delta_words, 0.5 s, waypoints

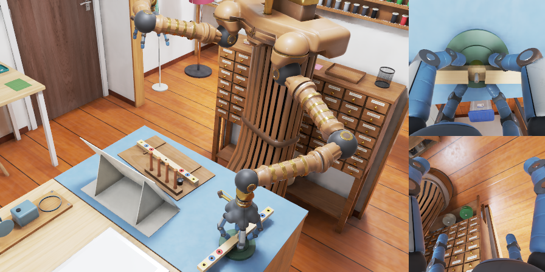R -278 882 2222, -1 100 0, 34 1 94, 195, tips 0 -110 179, 109 0 179, 0 109 179, -109 0 179. L 195 1146 959, 1 100 -1, -1 1 100, 63, tips 0 42 179, 41 1 179, -1 -41 178, -42 -1 179. Base. Camera 1204, 3 58 81, 100 -5 0

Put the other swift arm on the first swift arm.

R right 0 tipaway 0 L left 1 up 24 away 2 tipaway 0 open 2t500501500i502499500m500498500r499501500 B500500500
